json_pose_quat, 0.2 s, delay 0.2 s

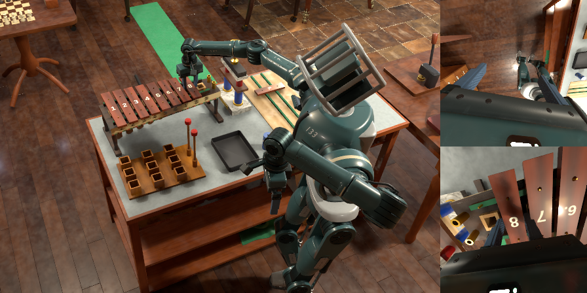R 491 -605 198, 0 0 -100, 93 38 0, 42. L 292 297 509, 0 0 -100, 0 -100 0, 110. Base. Camera 532 1145 1577, -8 -70 -71, -100 8 2
{"right": {"position": [0.491, -0.605, 0.198], "rotation": [0.002, 0.557, 0.830, -0.002], "gripper": 0.042}, "left": {"position": [0.292, 0.297, 0.509], "rotation": [0.000, -1.000, 0.001, 0.000], "gripper": 0.110}, "base": [0.000, 0.000, 0.000]}

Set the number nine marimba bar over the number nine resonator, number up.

{"right": {"position": [0.491, -0.605, 0.220], "rotation": [0.001, 0.557, 0.831, -0.002]}}
